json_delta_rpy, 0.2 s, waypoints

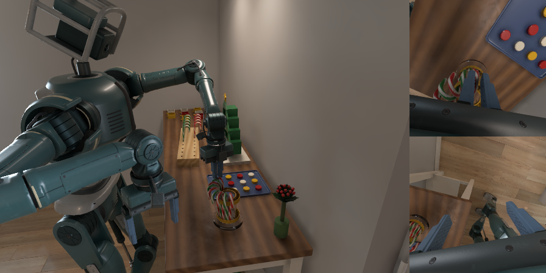R 302 -344 240, 0 0 -100, -77 -64 0, 96. L 442 21 155, 2 0 -100, 85 53 2, 11. Base. Camera 458 -819 679, -6 91 -40, 100 6 -3

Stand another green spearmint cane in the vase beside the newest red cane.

{"right": {"position": {"x": 0.0, "y": -0.2, "z": -0.2}, "rotation": {"roll": 0.0, "pitch": -0.1, "yaw": 0.0}}, "left": {"position": {"x": -4.2, "y": 13.2, "z": 30.0}, "rotation": {"roll": 0.0, "pitch": 0.0, "yaw": -3.0}}}
